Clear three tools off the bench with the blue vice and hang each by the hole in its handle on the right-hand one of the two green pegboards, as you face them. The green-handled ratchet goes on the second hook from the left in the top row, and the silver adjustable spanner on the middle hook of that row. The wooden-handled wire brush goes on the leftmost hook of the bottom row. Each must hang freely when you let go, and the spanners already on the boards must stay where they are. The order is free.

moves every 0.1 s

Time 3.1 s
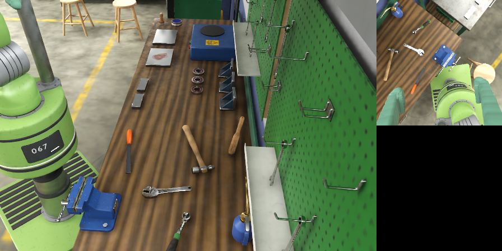C541 R417572452500600500425500434140e345537495

R500500500500500500460
R505506499500499500460
R511515497500497499460
R518525495500495498500
R524533494500494497460
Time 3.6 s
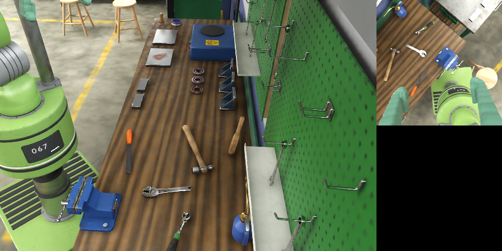C541 R423580450501600500429501430122e346537495

R526540495500492496460
R527545495500491495460
R526547496500490494460
R525549498500490493460
R523550500500490492460
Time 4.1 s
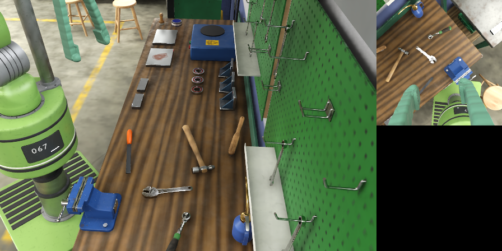C541 R438607448510599502443507418077e347537494

R521550501500490491462
R519550502500490491500
R518551504500490491500
R518552504500490490500
R517552505500490491500
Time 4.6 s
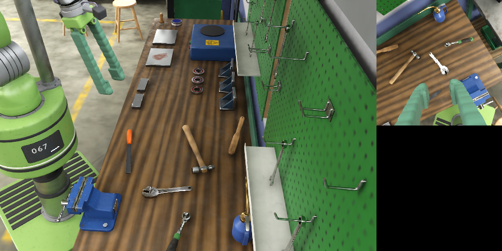C541 R448635450524597507461516409044e347537494

R516552506500491491500
R516552506500492491500
R515552506500492492500
R515552506499492493500
R515552506499493494500
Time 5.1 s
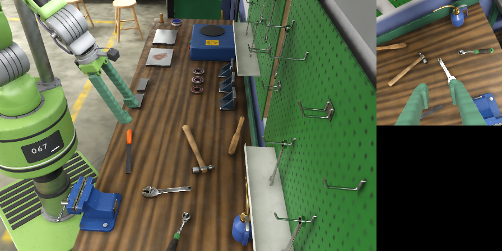C541 R457665454535593512479520404044e356538488

R515552507498493495500
R514553507497493495500
R515553506497493496500
R515552505496493498500
R515552505495493499500
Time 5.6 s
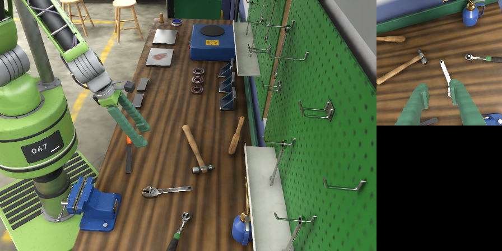C541 R465694457538592512494516401044e376543478

R514553505494493499500
R514553505494493500500
R514553504494493501500
R514553503494494502500
R513552502494494502500
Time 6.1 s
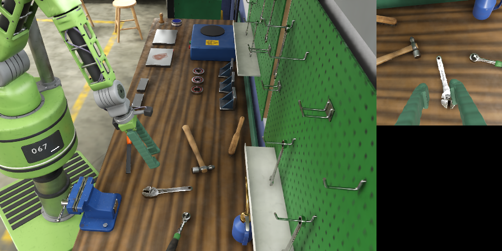C541 R472724460534594507506505400044e403558470

R512552502495495502500
R512550501496496502500
R511547501497497502500
R508540501498498501500
R506531500499499501500
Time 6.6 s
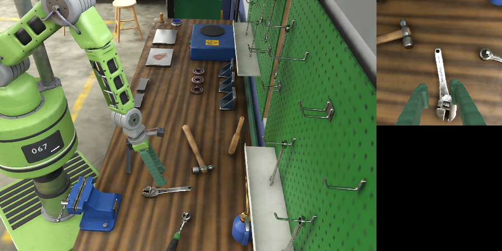C541 R476751461529596504513500401044e423578467

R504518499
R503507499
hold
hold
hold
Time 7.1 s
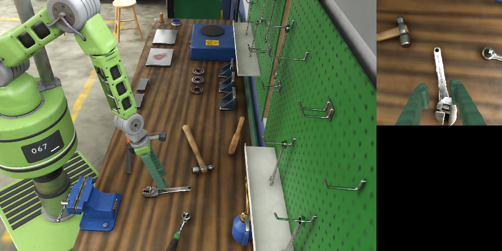C541 R477754460529596504513500401044e427582467

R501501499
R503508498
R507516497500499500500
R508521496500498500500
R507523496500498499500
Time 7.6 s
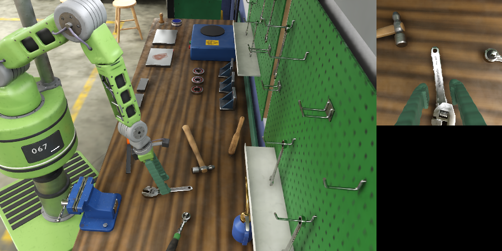C541 R480761459528596505515500401044e430588465

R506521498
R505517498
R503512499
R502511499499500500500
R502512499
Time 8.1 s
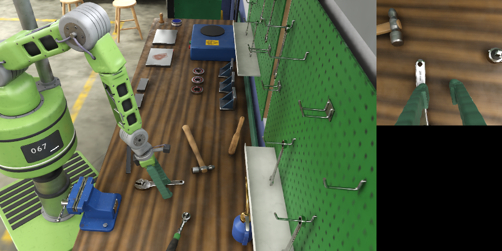C541 R481766459530595506515501401044e433595463

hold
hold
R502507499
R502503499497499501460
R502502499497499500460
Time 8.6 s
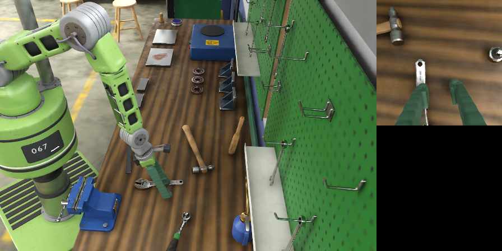C541 R481766459529596506515501401044e433594463

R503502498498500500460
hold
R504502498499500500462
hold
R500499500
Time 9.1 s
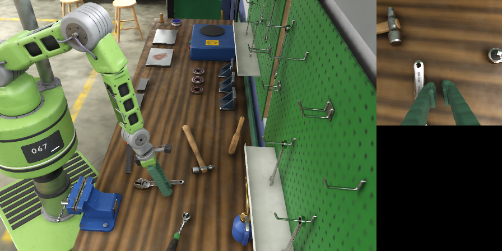C541 R482767459529596505515500401007e433595464

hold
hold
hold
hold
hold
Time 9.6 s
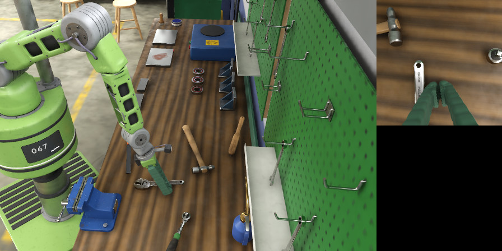C541 R482767459529596504515500401000e433595464

R499492501500500500540
R496484503500500500540
R491481508500501501540
R486483513500502503540
R484487516499502504540
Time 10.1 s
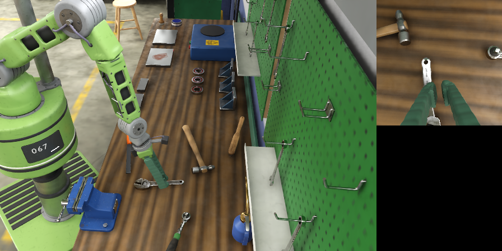C541 R477758463527596503513500401015e430587467

R482492517499502504533
R484498515500503504500
R487503511500503504500
R492503506
R497502503
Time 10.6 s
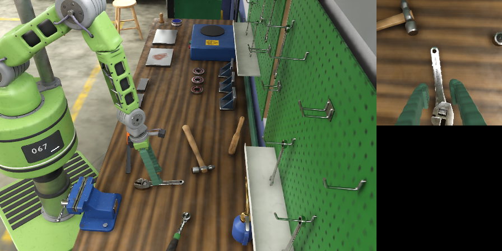C541 R471757468521598502509500400044e429583473

hold
hold
R500510499
R501520499
R502522499
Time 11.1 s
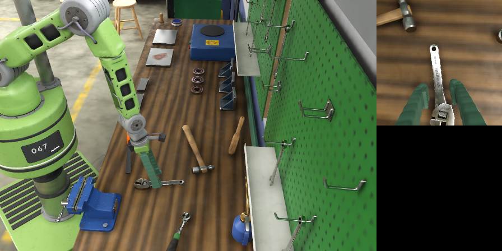C541 R471763468521598502509500400044e432587472

R502519499
R501513499
R501509499500500500500
R501505500
hold
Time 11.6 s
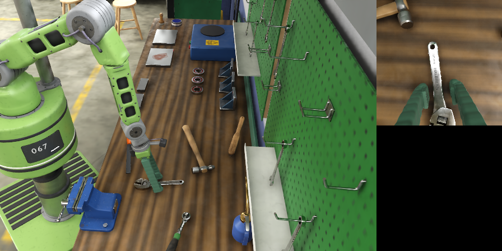C541 R472769468521598502509500400044e435593472

hold
R501501500500500500490
R501501500500500500490
R501501500500500500490
hold
R501502500500500500460
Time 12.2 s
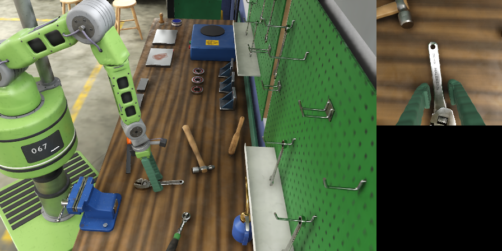C541 R472769468520598502509500400034e435593472

hold
hold
hold
hold
hold
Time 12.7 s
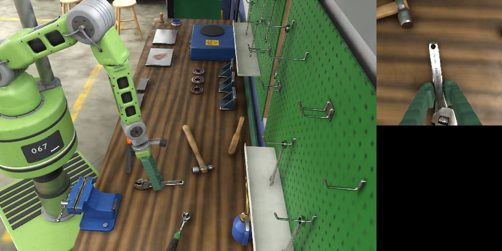C541 R472769468520598502509500400021e435593472

hold
hold
hold
hold
R501490499500499499500
R501477498500499498500
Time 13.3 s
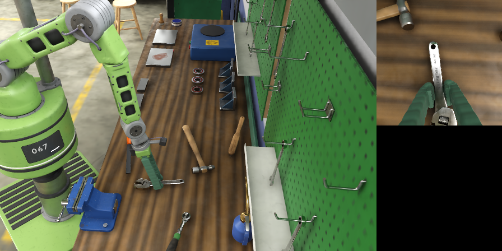C541 R472766468522598502510500400021e434592472

R500465495500500497500
R500457492500500496500
R501452488501501496500
R501451484501502495500
R501451481501502493500
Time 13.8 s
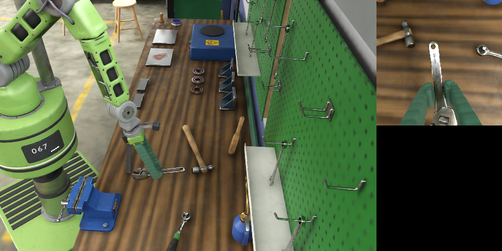C541 R473740461531595502508500400021e420572470

R504451478501503492500
R505453475501504493500
R505455474501504493500
R506455472501504492500
R507454471500504492500
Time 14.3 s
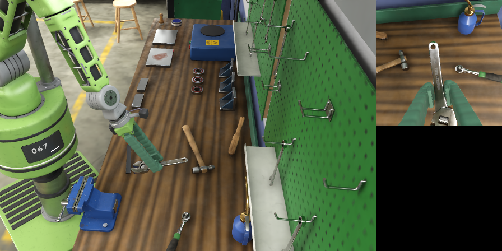C541 R476714447545589501501501400021e400557467

R508455471500504492500
R509456470500504492500
R510456469500503492500
R510456469500503492500
R511457469500503493500
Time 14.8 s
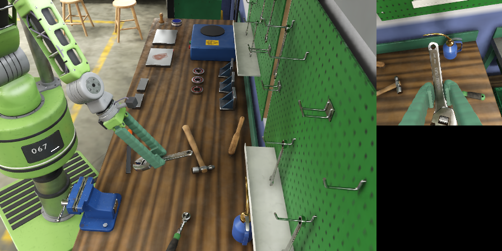C541 R481690430558582499495502400021e384549467

R512457469499502493500
R513457468499502493500
R513457468499502493500
R514458468499501494500
R516459469499500495500
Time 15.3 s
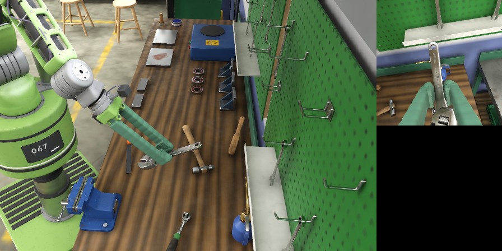C541 R488667412567574496493502400021e377546467

R517459469499500495500
R517458469498501495500
R518458469498501495500
R519459470498500495500
R521460470498499495500
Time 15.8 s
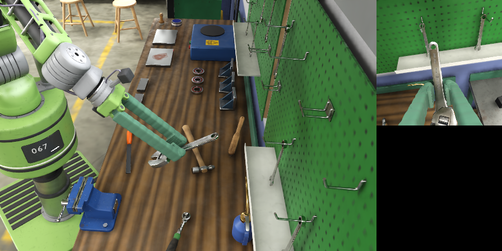C541 R498644395572569495493500400021e377547463

R522459471498499495500
R523460473499500496500
R526460473499500496500
R529461474498500496500
R530462477498500496500
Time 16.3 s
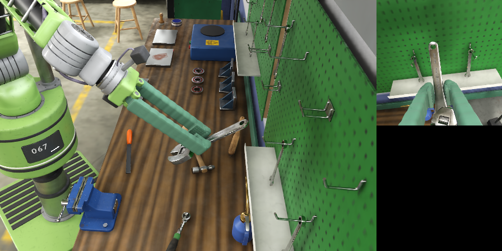C541 R513622380575565495495498400021e383553454

R531465482499500496500
R531469485500501496500
R529476490
R523483495500501497500
R513490498
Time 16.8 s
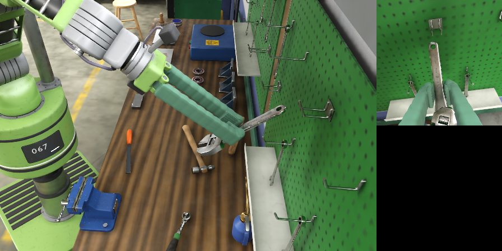C541 R527610374578563495494499400021e394563447

R503496499500500498500
hold
hold
R501494500
R501489500
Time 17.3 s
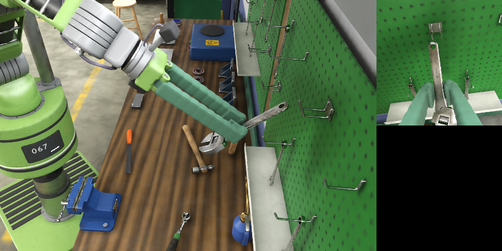C541 R528607374579562495494499400021e394563446

R502487500
R505487500
R508488500
R510490499
R510494499
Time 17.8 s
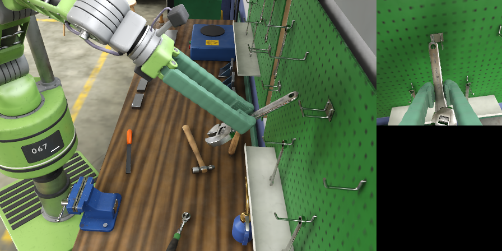C541 R532601374578562495494499400021e398567444

R509500500
R507504500
R504505500
R503506499
R503508500500500498500
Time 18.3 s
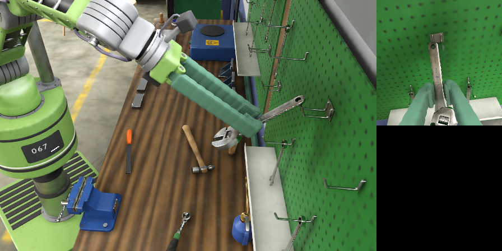C541 R535605373579561495494499400021e400570443

R506511500500500495500
R507512500499500492500
R508513500499500489500
R510512500499500486500
R510511500499500486500
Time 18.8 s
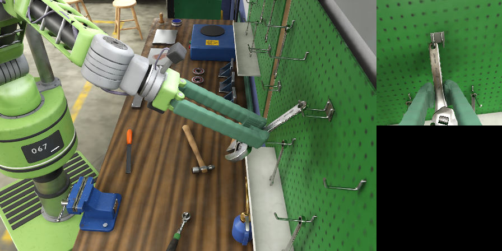C541 R540612373590544494494499400021e397566445

R510509499499500486500
R511508499499500486500
R512507499499500485500
R514507499499500485500
R514505498499500485500
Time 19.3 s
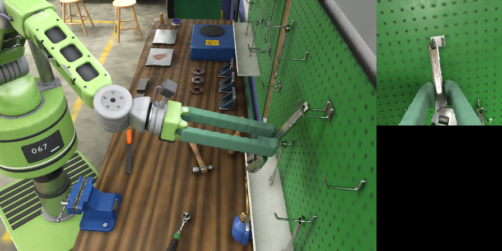C541 R547616373598517494494499400021e399569442

R515504498499500485500
R516504499499500485500
R517503499499500485500
R518502499499500486500
R516502499499501488500
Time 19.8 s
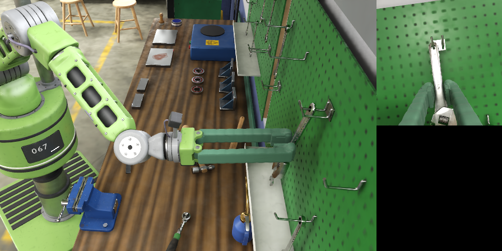C541 R557618372599490494494499400021e409583436

R512501499499501490500
R506500500
R501500500500500498500
hold
hold
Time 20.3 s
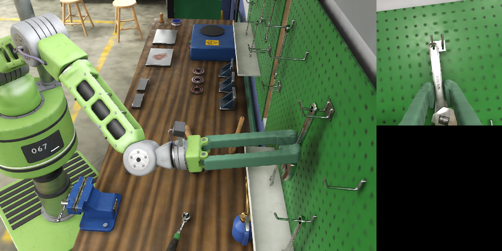C541 R559619372598483493493499400021e413590434

R500500500500500501523
hold
hold
hold
hold
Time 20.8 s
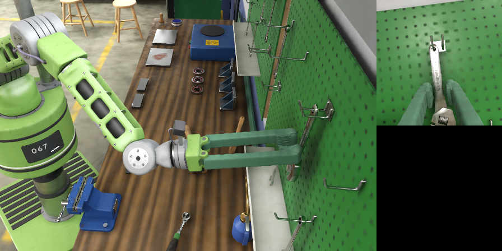C541 R559618372598483493493498400031e413589435

hold
hold
hold
hold
hold
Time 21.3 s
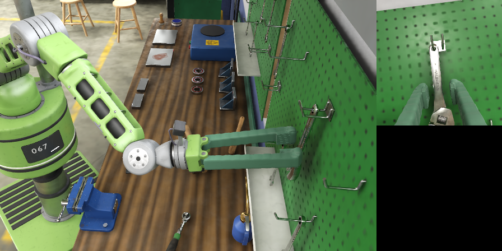C541 R559619372598483493493498400044e413589435

hold
hold
R489501501502502502500
R476503502505503506500
R465504505507503509500
R461510506509503511494
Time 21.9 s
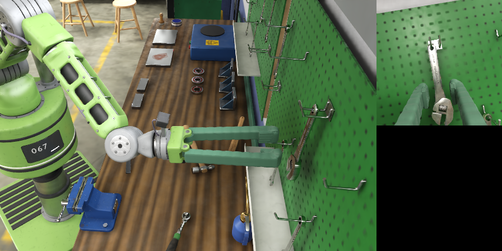C541 R547621373599493488488506401044e406578438

R462516507511503513500
R463520508513502514500
R466523510514501513500
R470525510515501513500
R475527510515501513500
